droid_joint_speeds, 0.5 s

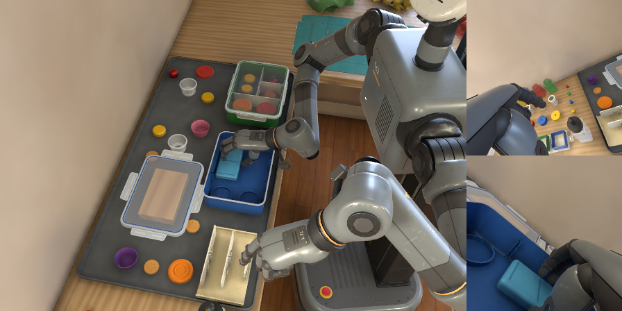R joints 26 39 -73 121 -24 -97 94, 476 -75 38, 37 -13 -92, 89 -25 39, 45, tips 17 16 124, 26 77 125, 6 77 125, -13 40 67. L joints -1 79 43 123 85 -98 29, 442 430 381, 0 -4 -100, -100 -5 1, 71, tips 17 13 122, 29 -105 124, 6 -44 75, -13 -41 67. Torso joints 624. Camera 549 785 1126, -5 -63 -78, -100 7 0

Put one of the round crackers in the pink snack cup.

[0.00, 0.00, 0.01, 0.01, 0.01, -0.01, -0.01, 0.53, 0.000, 0.000, 0.000, 0.000, 0.000, 0.000, 0.000, 0.000, 0.000, 0.000, 0.000, 0.000, 0.44, -0.34, -0.71, -0.18, -0.53, -0.03, 0.36, 0.26, 0.000, 0.000, 0.000, 0.000, 0.000, 0.000, 0.000, 0.000, 0.000, 0.000, 0.000, 0.000, -0.005]
